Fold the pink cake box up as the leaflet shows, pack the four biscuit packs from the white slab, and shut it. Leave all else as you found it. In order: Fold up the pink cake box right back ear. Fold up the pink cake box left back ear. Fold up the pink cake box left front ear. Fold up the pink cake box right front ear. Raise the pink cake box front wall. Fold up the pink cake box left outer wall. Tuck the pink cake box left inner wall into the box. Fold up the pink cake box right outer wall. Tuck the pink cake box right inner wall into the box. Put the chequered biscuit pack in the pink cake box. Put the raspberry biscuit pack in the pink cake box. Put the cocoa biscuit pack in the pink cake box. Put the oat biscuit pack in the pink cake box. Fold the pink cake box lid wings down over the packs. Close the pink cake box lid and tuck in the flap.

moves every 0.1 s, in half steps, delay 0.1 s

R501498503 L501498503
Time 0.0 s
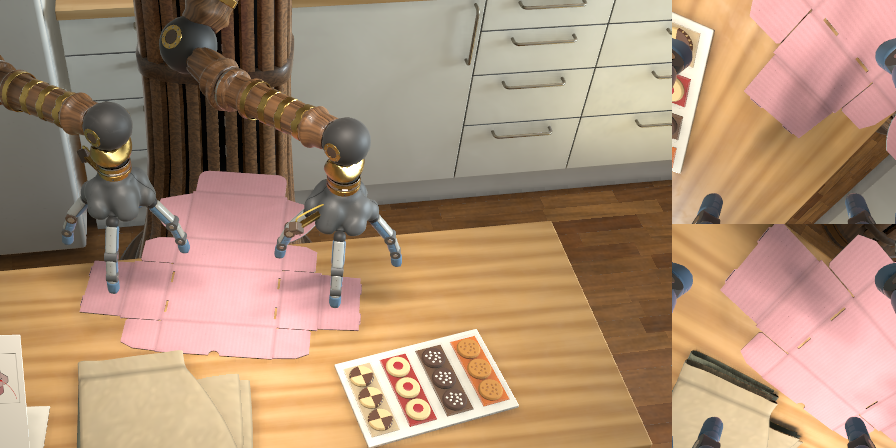C545 R421834566500600500600500496195t500390679i609500679m500609679r391500679e338767629 L521834563500600500400500504195t500610679i610500679m500390679r390500679e446768635

Le513512505
L502500501e530532520
Le542544527
Le548546530
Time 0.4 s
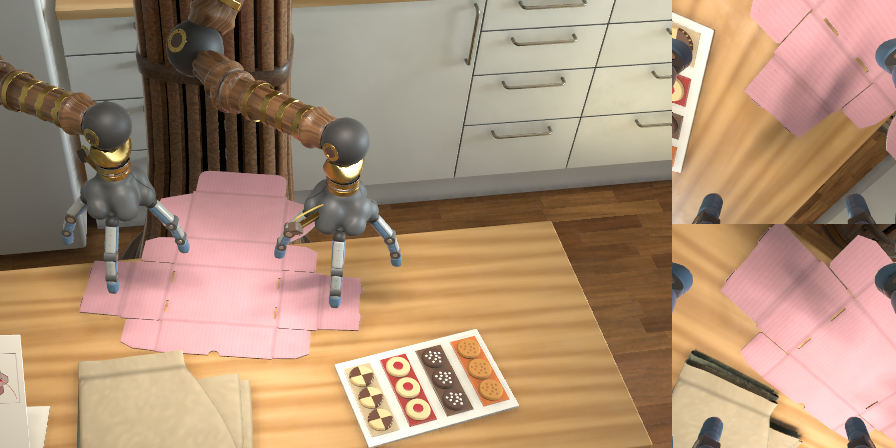C545 R421834566500600500600500496195t500390679i609500679m500609679r391500679e338767629 L521834562501600500400501504195t500610679i610500679m500390679r390500679e452774639

Le550542529
Le550538526
Le552534523
Le553532521
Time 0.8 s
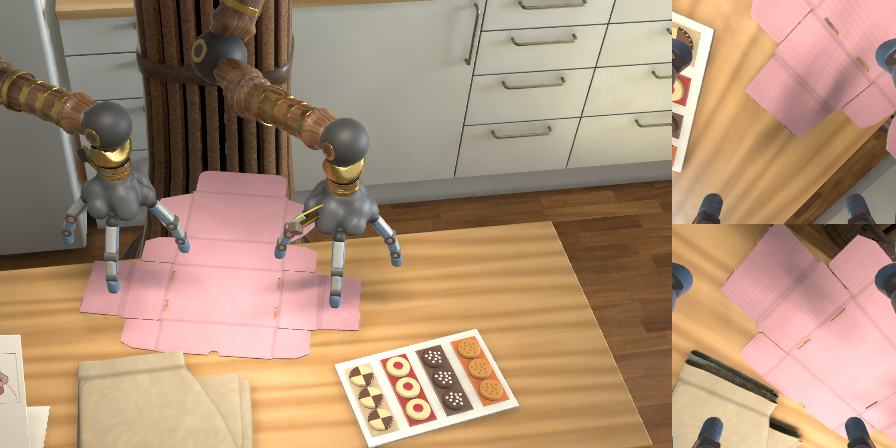C545 R421833566500600500600500496195t500390679i609500679m500609679r391500679e338767629 L521834562501600501400501504195t500610679i610500679m500390679r390500679e462783646

Le551528520
Le550526517
Le548524516
Le548520513
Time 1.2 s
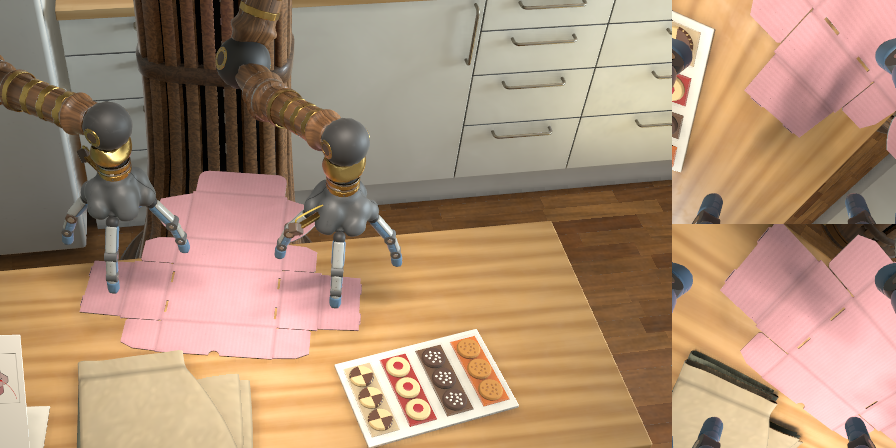C545 R421834566500600500600500496195t500390679i609500679m500609679r391500679e338768629 L521834562501600501400501504195t500610679i610500679m500390679r390500679e474790652

Le546516512
L501498503e544514511
Le541512509
Le535510506
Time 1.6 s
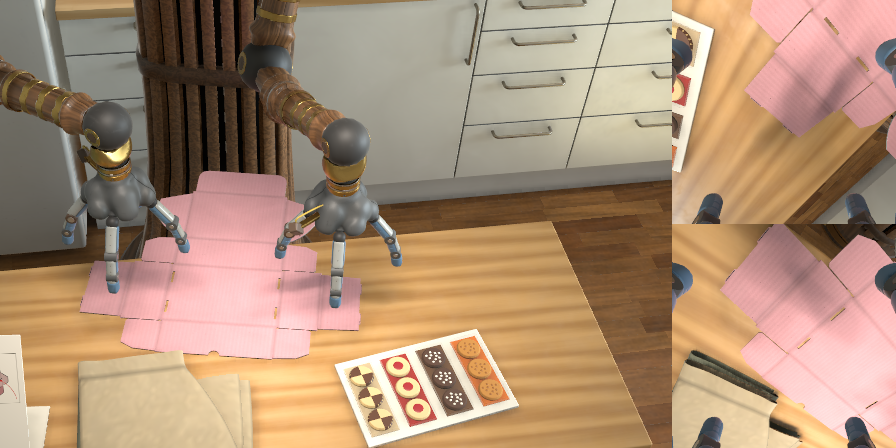C545 R421833566500600500600500496195t500390679i609500679m500609679r391500679e338767629 L521834562501600501400501504195t500610679i610500679m500390679r390500679e484793655

Le534508505
L501500503
hold
Le504500498
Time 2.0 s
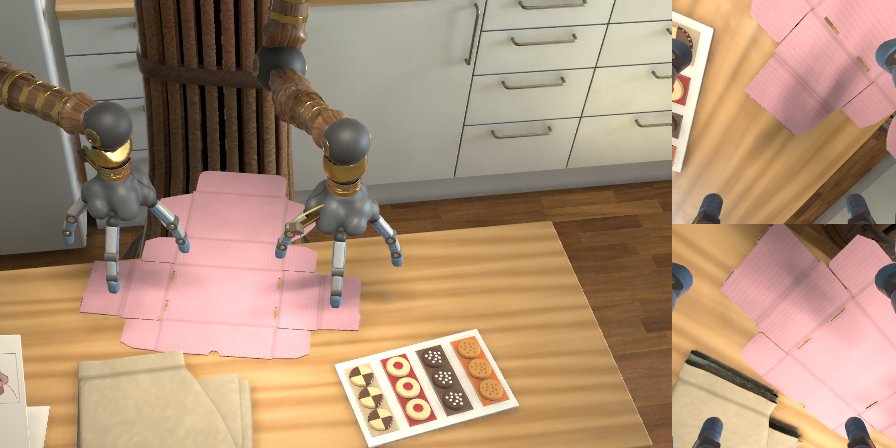C545 R421833566500600500600500496195t500390679i609500679m500609679r391500679e338767629 L521834562500600500400500504195t500610679i610500679m500390679r390500679e488795656

hold
hold
hold
R496482507499500497500t500504500i496500500m500496500r504500500 L490468513488524500500t500496500i496500500m500504500r504500500
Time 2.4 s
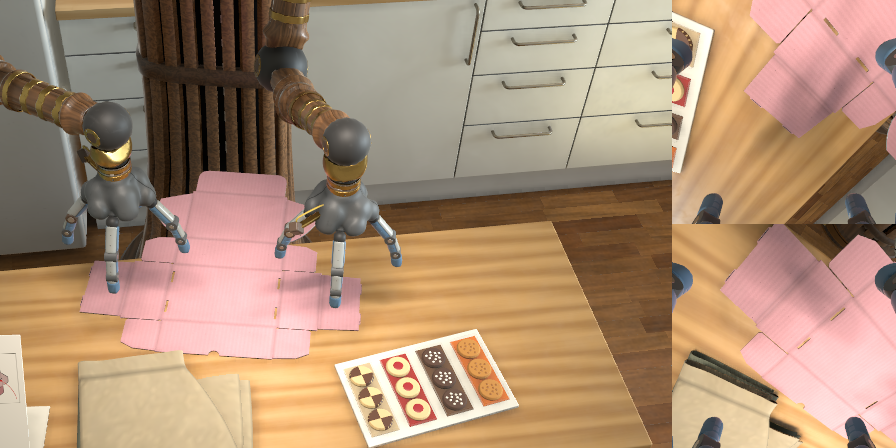C545 R421833566500600500600500496195t500390679i609500679m500609679r391500679e338767629 L521834562500600500400500504195t500610679i610500679m500390679r390500679e489795657

R491466511500500493500t500509500i491500500m500491500r509500500 L481438521478548501500t500490500i490500500m500510500r510500500
R489460515499500490500t500511500i489500500m500489500r511500500 L478426527476556502500t500488500i488500500m500512500r512500500
R491460516499500490500t500510500i489500500m500489500r511500500 L476428526476556502500t500490500i489500500m500511500r511500500
R490462513501500491500t500507500i489500500m500489500r511500500 L477434524476556502500t500493500i489500500m500511500r511500500
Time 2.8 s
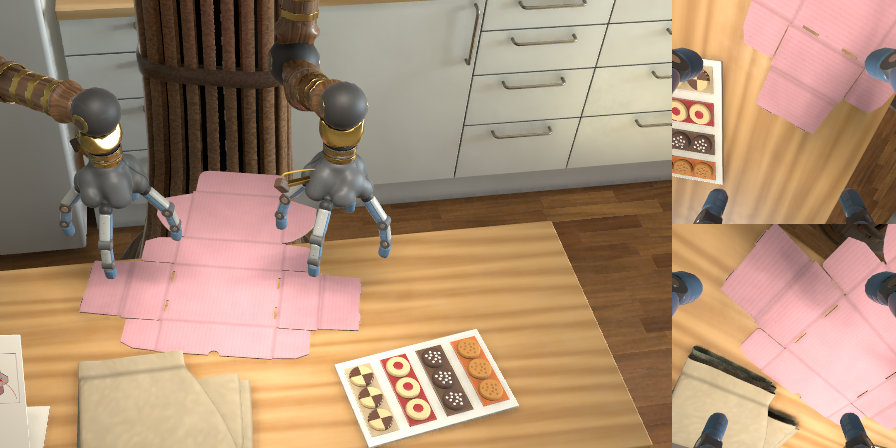C545 R419826568507600499600493496176t500402679i597500679m500597679r403500679e333768633 L517819566497599483409504542175t500597679i597500679m500403679r403500679e498798668

R490462510501500491500t500505500i489500500m500489500r511500500 L478442522476556502500t500495500i489500500m500511500r511500500
R490462510500500493500t500505500i489500500m500489500r511500500 L478456522476556502500t500495500i489500500m500511500r511500500
R491462511501500491500t500506500i489500500m500489500r511500500 L478468522477556503500t500494500i489500500m500511500r511500500
R490462513501500491500t500508500i489500500m500489500r511500500 L480478523476556505500t500493500i489500500m500511500r511500500
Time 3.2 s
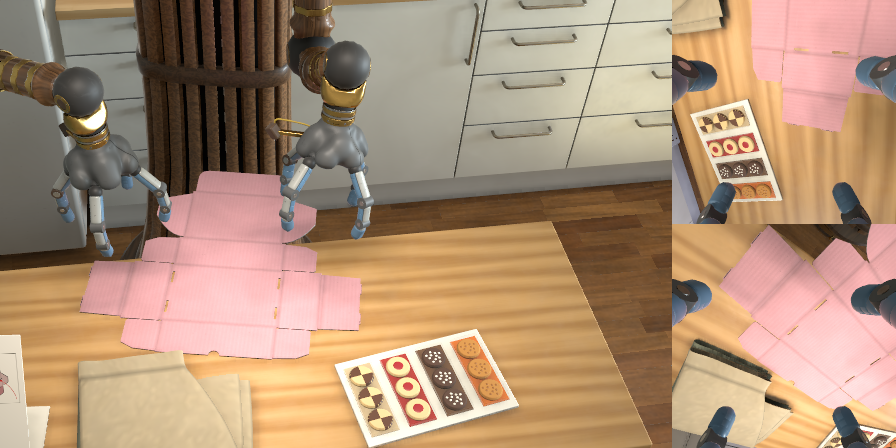C545 R417817570513599499599487495155t500410679i584500679m500584679r416500679e329768636 L511809570486594469435514574154t500590679i584500679m500416679r416500679e507800678

R488462516501500491500t500508500i489500500m500489500r511500500 L480488523475556504500t500492500i489500500m500511500r511500500
R486464517500500488500t500509500i489500500m500489500r511500500 L480496523475556504500t500491500i488500500m500512500r512500500
R483468518499500486500t500509500i489500500m500489500r511500500 L480498523475556504500t500491500i488500500m500512500r512500500e553494553
R478476522501500482500t500509500i488500500m500488500r512500500 L478500522475556504500t500491500i488500500m500512500r512500500
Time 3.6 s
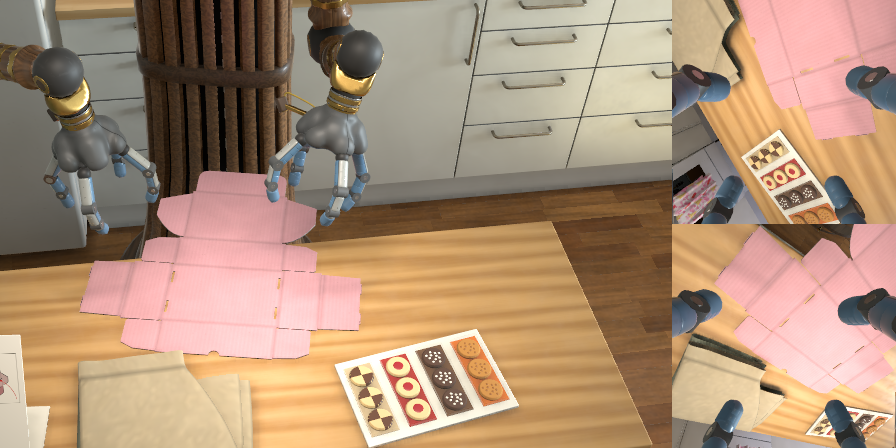C545 R414810573522598498597478496131t500420679i571500679m500571679r429500679e325769643 L506807575470587462470529591130t500579679i570500679m500430679r430500679e518799690

R476484526500500479500t500509500i488500500m500488500r512500500 L479500520475556504500t500491500i488500500m500512500r512500500
R475492527500500479500t500509500i488500500m500488500r512500500 L479500520475556504500t500491500i488500500m500512500r512500500
R475496527500500479500t500511500i487500500m500487500r513500500e482516563 L479500520475554504500t500489500i488500500m500512500r512500500
R475500527500500479500t500512500i487500500m500487500r513500500 L482500520476554502500t500488500i487500500m500513500r512500500
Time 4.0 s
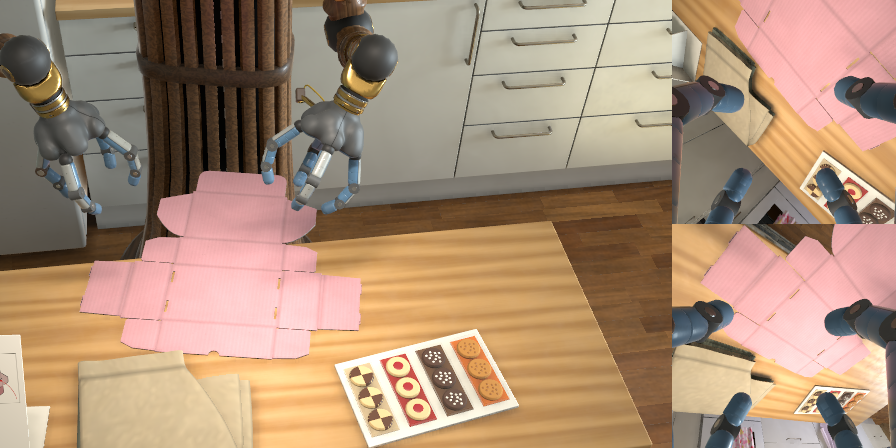C545 R409807579537593498593463496105t500432679i557500679m500557679r443500679e321773657 L501807579452580463508546588104t500568679i556500679m500444679r444500679e526798698

R475500527500500479500t500512500i487500500m500487500r513500500 L480502519476556502500t500488500i487500500m500513500r513500500e517496503
R477502528500500479500t500513500i487500500m500487500r513500500 L477502519476556502500t500487500i487500500m500513500r513500500e512498495
R477500528500500479500t500513500i487500500m500487500r513500500 L479500520476554502500t500487500i487500500m500513500r513500500
R475500527500498479500t500513499i489500499m500488499r511500499 L480500519476554502500t500487500i493500500m500507500r511500500
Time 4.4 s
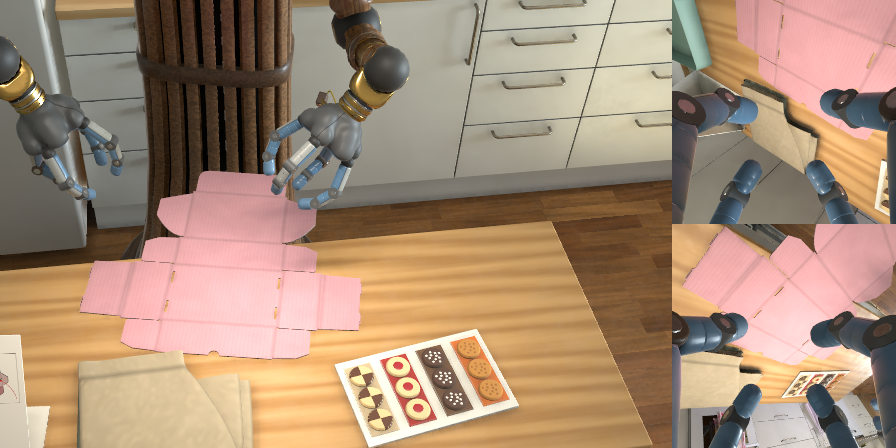C545 R404807584551586497586449496073t500448679i541500679m500541679r459500679e319777673 L495807583437573472542561567073t500551679i541500679m500459679r459500679e528797698

R475500527499498478500t500513499m500494499 L478500518476556502500t500487500i494500500m500506500r506500500
R475500527499500478500t500513500m500496500 L478500518476556502500t500487500i496500500m500504500r504500500
R475500527500500479500t500501500i496500499m500496499r504500499 L477500519476554502500t500497499i493500498m500507498r507500498
R478500527501500482500t500507497i485500495m500485495r515500495 L478500518477552500500t500491496i483500493m500517493r516500493e471506458
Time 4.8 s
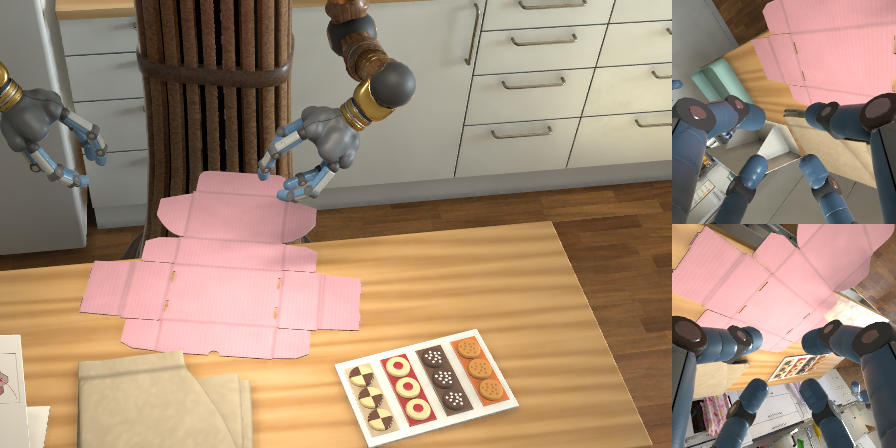C545 R399807590565576496576435497052t500462679i534500678m500534679r466500678e321780688 L490807587428568488562572532051t500537679i534500679m500466679r466500679e525798691

R479500525501500482500t500504500i499500500m500499500r501500500 L479500516479548500500t500498499i498500499m500502499r502500499e468506456
R484500521500500484500t500508498i494500497m500493497r506500497 L482500515484540500500t500492498i494500498m500506498r505500498e481504464
R486500517500498488500t500512496i488500494m500488494r512500494e489494524 L486498513486532501500t500490497i491500496m500509496r508500496e507500476
R493500512501498491500t500498501i504500502m500505502r496500502e482488511 L492498509491522499500t500503501i505500502m500494502r494500502e517496487
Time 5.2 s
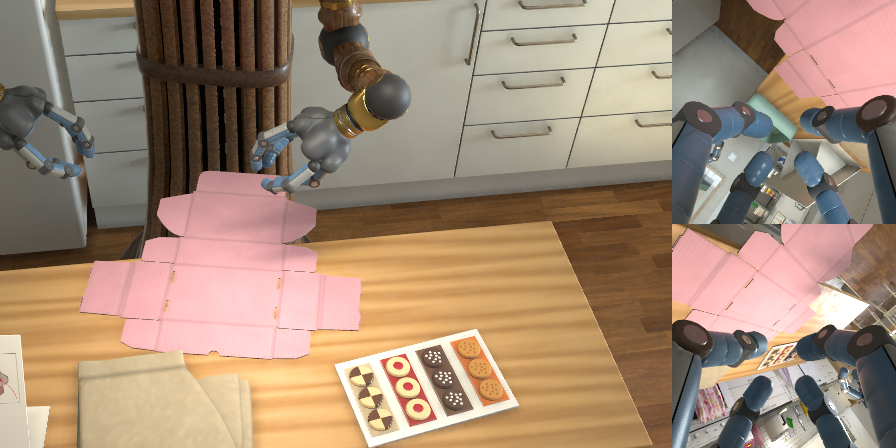C545 R396807594573568496568427497034t500470676i525500675m500524675r475500675e321781696 L486807590425567502567574501034t500529676i524500675m500476675r476500675e523799685

R496500507t500496503i509500504r491500504 L500500504496510500500t500504503i509500504r491500504
hold
Rm500506502 Lm500495502
hold
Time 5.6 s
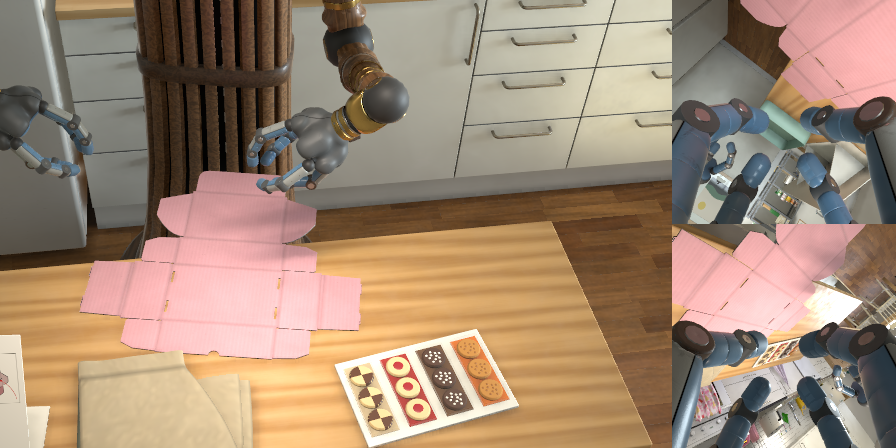C545 R395807595574567497567425497047t500466679i533500679m500533679r467500679e319780697 L486807590426567504567574497047t500533679i533500679m500467678r467500679e524798684

Rm500501500 Li501500500r499500500
hold
R502498504 L501498505
hold
R502498504
hold
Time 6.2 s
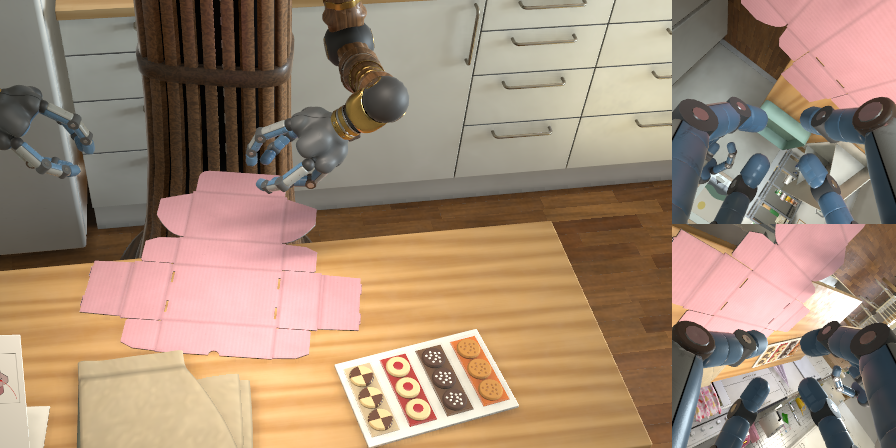C545 R395807595574567497567425497048t500466679i533500679m500533679r467500679e320780697 L486807591426567504567574497047t500534679i534500679m500467679r466500679e524798684

hold
B500501500
B499509500
B497524500
B495538500
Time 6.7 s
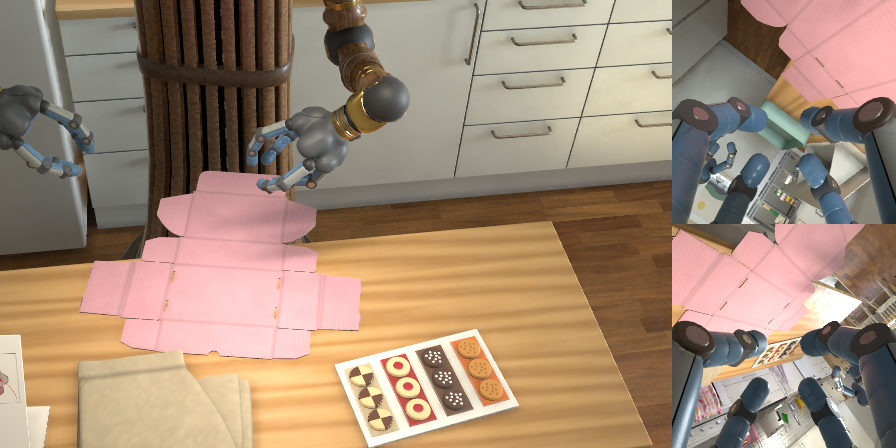C545 R397807595575566497566425497048t500466679i533500679m500533679r467500679e324780698 L487807591426567504567574497047t500534679i534500679m500467679r466500679e529798684

B494546500
B494546500
B495539500
L489498503 B497524500
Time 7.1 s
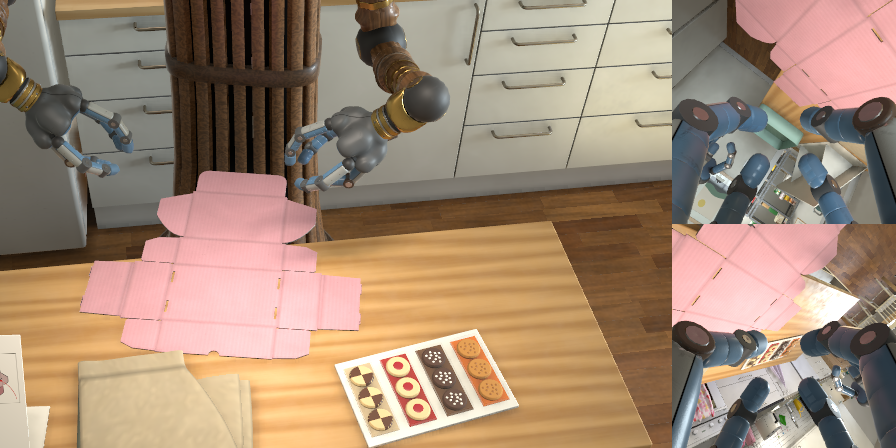C545 R419807597574567497567426497048t500466679i533500679m500533679r467500679e343780699 L510807593425566504566575497047t500534679i534500679m500467679r466500679e548798686

hold
hold
hold
hold
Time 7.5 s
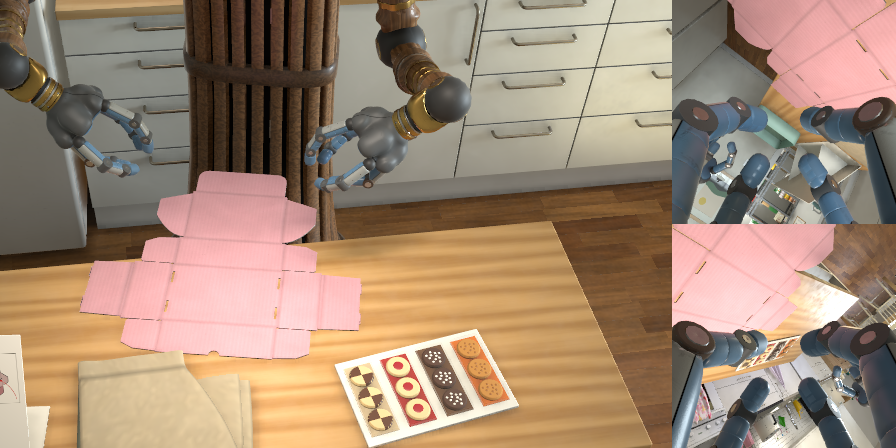C545 R420807597575567497567425497048t500466679i533500679m500533679r467500679e345779700 L511807593426567504567574497047t500534679i534500679m500467679r466500679e550798686

hold
hold
hold
hold
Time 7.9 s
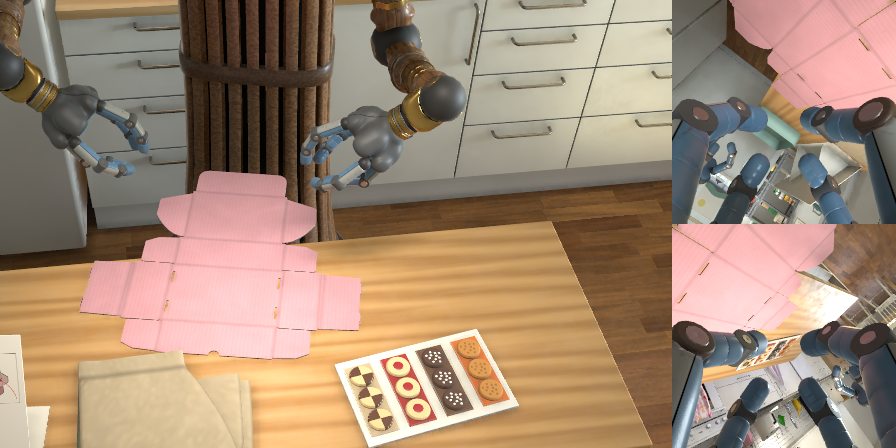C545 R422807597574567497567426497048t500466679i533500679m500533679r467500679e345780699 L512807593426567504567574497047t500534679i534500679m500467679r466500679e550798687

hold
hold
R499500502 L500502504
R502508504e499510497 L502510504e498510499
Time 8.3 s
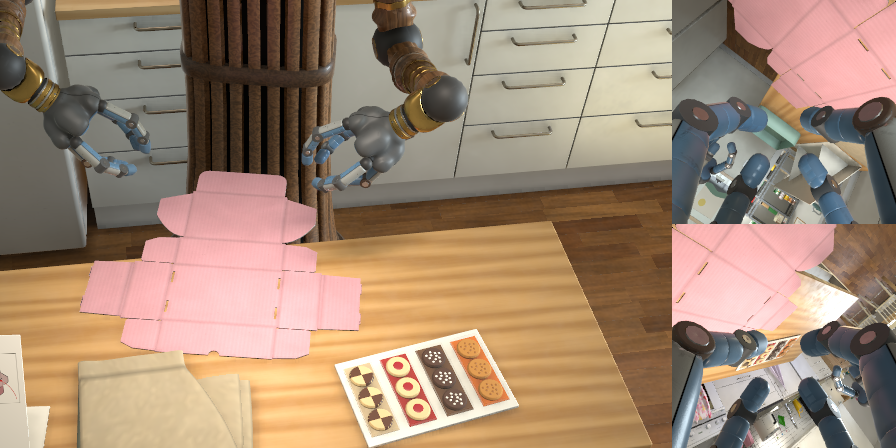C545 R421807597574567497567425497048t500466679i533500679m500533679r467500679e345780699 L511807593426567504567574497047t500534679i534500679m500467679r466500679e551798687

R505522503e499526497 L503522502e496526495
R503536502e502538497 L502536504e496538495
R502544501e501542498 L501546503e502540501
R499550502e503542499 L501552503e504540505
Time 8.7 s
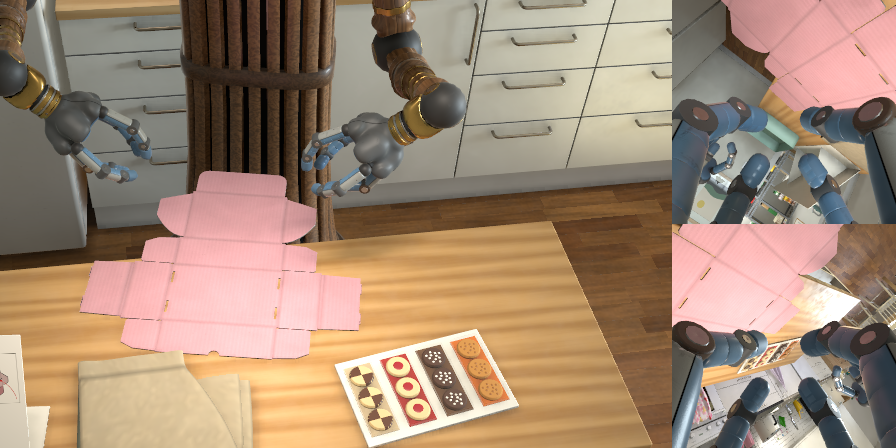C545 R421814597574567497567426497048t500466679i533500679m500533679r467500679e345787699 L512814593426567504567574497047t500534679i534500679m500467679r466500679e551805687

R501546503e503542499 L500546504e502540501
R501540503e501540498 L502540504e498540499
R501536503e499540497 L501538503e498540496
R501536503e499540497 L501538503e498542496
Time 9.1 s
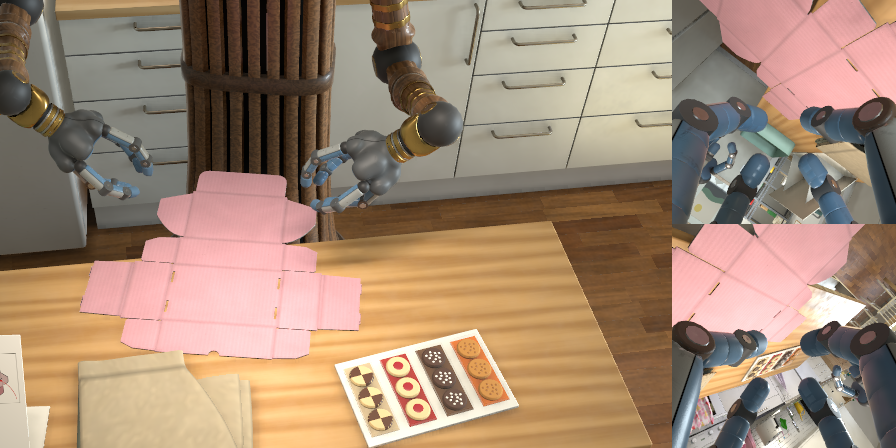C545 R421824597575567497567425497048t500466679i533500679m500533679r467500679e346796700 L512824593426567504567574497047t500534679i534500679m500467679r466500679e551814687

R501540503e499542497 L501540503e497542498
R502540501e499542497 L501538503e497542498
R502540501e499542497 L501540503e498542496
R501538503e499542497 L501540503e498542496
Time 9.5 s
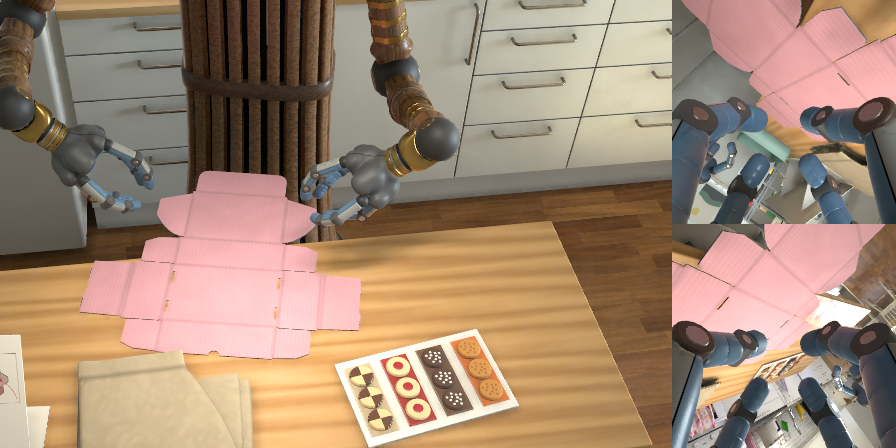C545 R421833597574567496567425497048t500466679i533500679m500533679r467500679e346805700 L512833593426567504567574497047t500534679i534500679m500467679r466500679e551823687

R501538503e499542497 L501538503e496542495
R501530503e499540495 L501532503e492542493
R501518503e499532495 L501520503e491534492
hold
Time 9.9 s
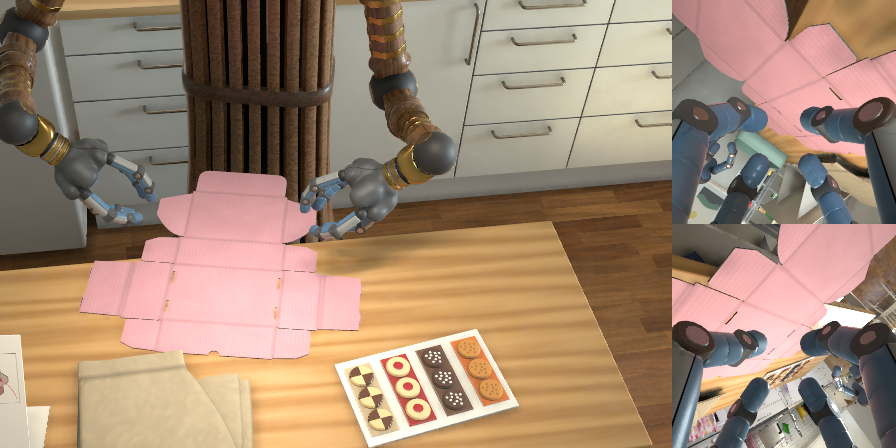C545 R421840597574567497567425497048t500466679i533500679m500533679r467500679e345813699 L512841593426567504567574497047t500534679i534500679m500467679r466500679e550832687

L501500503
hold
hold
hold
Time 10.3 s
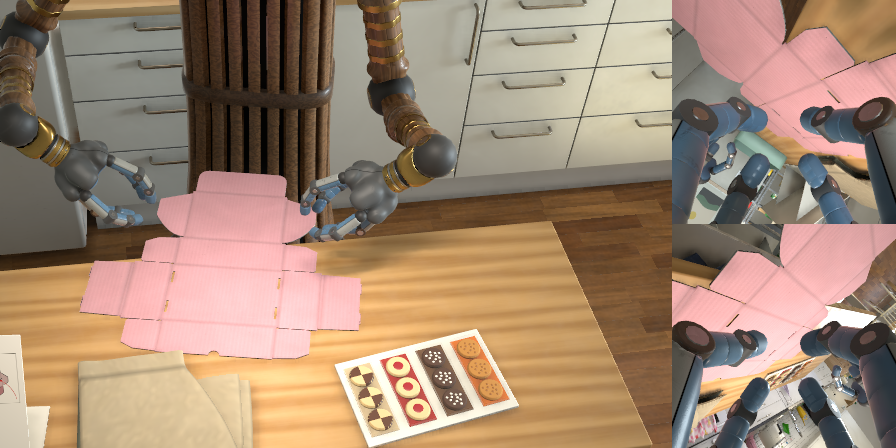C545 R421841597574567497567425497048t500466679i533500679m500533679r467500679e345813699 L512841593426567504567574497047t500534679i534500679m500467679r466500679e550832686

R502544501e469478498 L501542503
R502586501e441456494 L498586503e559488538
R499602502e442454488 L500604504e593476544
R499598502e474478490 L502598504500498500500e582476531
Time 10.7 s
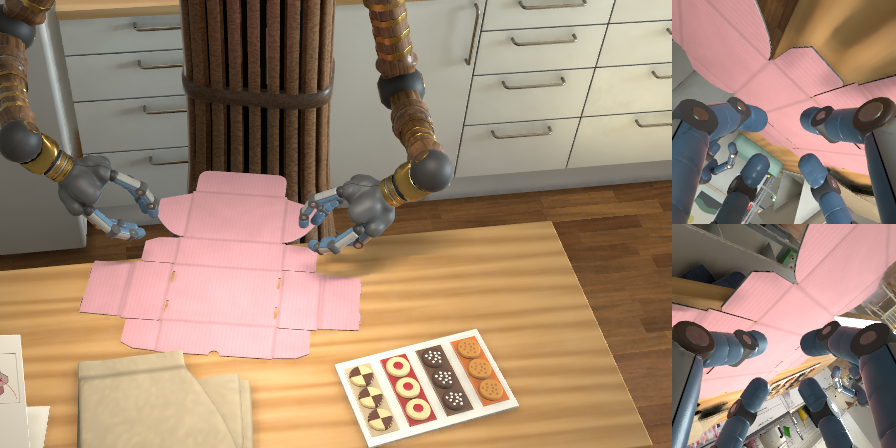C545 R421856597575566497566425497048t500466679i534500679m500534679r466500679e336806698 L511856593426567504567574497047t500533679i534500679m500467679r466500679e561829692

R499574502499500502500e499498495 L505574503e540486518
R501544503e495496493 L503546502e511496509
R498520503e491490492 L502520504
L501506503t500502500
